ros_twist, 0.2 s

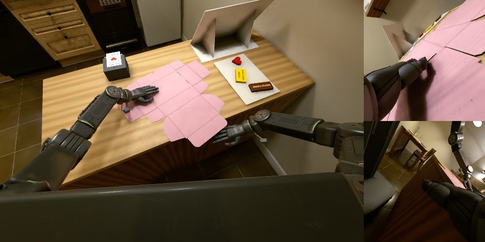R 369 -249 762, -2 21 -98, -11 97 21, 39, tips 44 74 63, 23 121 81, 4 129 86, -14 122 82, -32 103 72. L 605 157 807, 15 -20 -97, -55 80 -25, 40, tips 47 -74 62, 22 -122 80, 3 -132 82, -15 -123 81, -33 -104 71. Base. Head -4 61. Camera 116 -5 1463, 48 -3 -88, -6 -100 0

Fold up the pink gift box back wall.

right_twist: {linear: {x: 0.005, y: -0.003, z: -0.001}, angular: {x: 0.00, y: 0.00, z: 0.00}}
right_gripper: {position: 0.039}
right_thumb: {thumb_x: 0.000, thumb_y: 0.000, thumb_z: 0.000}
right_index: {index_x: 0.000, index_y: 0.000, index_z: 0.000}
right_middle: {middle_x: 0.000, middle_y: 0.000, middle_z: 0.000}
right_ring: {ring_x: 0.000, ring_y: 0.000, ring_z: 0.000}
right_little: {little_x: 0.000, little_y: 0.000, little_z: 0.000}
left_twist: {linear: {x: 0.000, y: -0.002, z: 0.001}, angular: {x: 0.00, y: 0.00, z: 0.00}}
left_gripper: {position: 0.024}
left_thumb: {thumb_x: -0.011, thumb_y: 0.005, thumb_z: 0.002}
left_index: {index_x: -0.001, index_y: 0.017, index_z: 0.018}
left_middle: {middle_x: 0.004, middle_y: 0.033, middle_z: 0.031}
left_ring: {ring_x: 0.004, ring_y: 0.011, ring_z: 0.003}
left_little: {little_x: 0.000, little_y: 0.000, little_z: 0.000}
cmd_vel: {linear: {x: 0.000, y: 0.000}, angular: {z: 0.00}}
head: {pan: 0.00, tilt: 0.00}
